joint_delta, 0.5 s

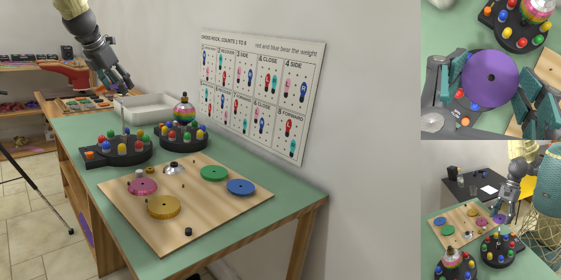R joints 157 10 36 121 -69 -31 74, 669 17 1082, 50 10 -86, 17 -99 -1, 69. Torso joints 568. Camera 214 -872 1305, 66 64 -39, 71 -70 5

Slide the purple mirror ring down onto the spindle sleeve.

R491486489505475520528490
